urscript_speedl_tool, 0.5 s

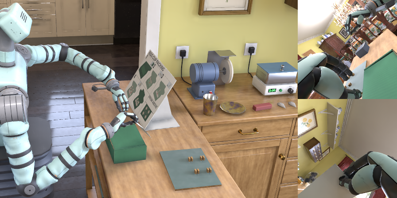R -17 876 1492, 76 42 48, 35 -91 24, 0, tips 13 39 102, 18 45 105, 4 45 105. L -76 943 1713, 29 87 -40, -51 49 70, 30, tips 12 -18 105, 18 -61 105, 3 -60 106. Base. Camera 1106, 2 46 89, 100 -5 0

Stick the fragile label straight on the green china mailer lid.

speedl(in_tool([-0.003, 0.000, -0.001, 0.00, 0.00, -0.01]), a=5) # right
rq_move(255) # right
set_thumb([-0.002, -0.002, 0.002]) # right
set_index([-0.001, -0.003, -0.002]) # right
set_middle([0.000, 0.000, 0.000]) # right
speedl(in_tool([0.000, -0.002, 0.000, 0.00, 0.00, 0.00]), a=5) # left
rq_move(163) # left
set_thumb([0.000, 0.000, 0.000]) # left
set_index([0.000, 0.000, 0.000]) # left
set_middle([0.000, 0.000, 0.000]) # left
set_base([-0.018, 0.216, -0.208])
